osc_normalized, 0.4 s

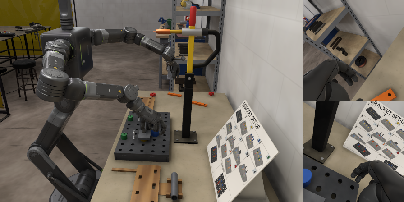R 457 -318 92, 1 15 -99, 100 -7 0, 65, tips 15 6 124, 23 87 125, 6 84 125, -10 40 66, -21 39 60. L 573 470 103, 0 2 -100, -38 -92 -2, 36, tips 15 -21 124, 24 -72 126, 6 -72 125, -10 -40 66, -21 -39 60. Base. Camera 519 -1345 670, -6 92 -39, 100 7 0

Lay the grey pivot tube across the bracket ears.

[0.159, -0.377, -0.105, -0.050, 0.008, 0.025, 0.12, -0.003, 0.027, 0.000, 0.000, -0.044, -0.001, 0.000, -0.044, 0.000, 0.000, 0.000, 0.000, 0.000, 0.000, 0.000, 0.001, -0.002, 0.001, 0.000, 0.000, 0.000, 0.26, 0.000, 0.000, 0.000, 0.000, 0.000, 0.000, 0.000, 0.000, 0.000, 0.000, 0.000, 0.000, 0.000, 0.000, 0.000, 0.000, 0.000, 0.000]
